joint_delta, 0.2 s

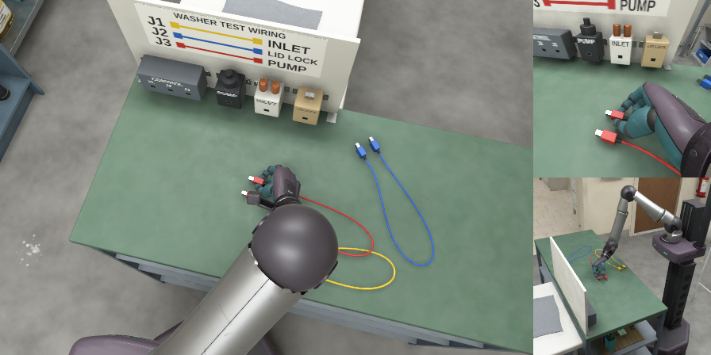R joints 31 58 8 107 116 38 -120, 556 -51 17, 14 56 -82, 99 -16 6, 2, tips 15 35 124, 16 60 125, 7 44 65, -10 41 58, -21 40 53. Torso joints 808. Base. Camera 216 -147 987, 34 8 -94, 23 -97 0

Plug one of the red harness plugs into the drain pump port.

R504462505516479489531498t502514495i503486495m500501498r500500499l500501499 B500500500
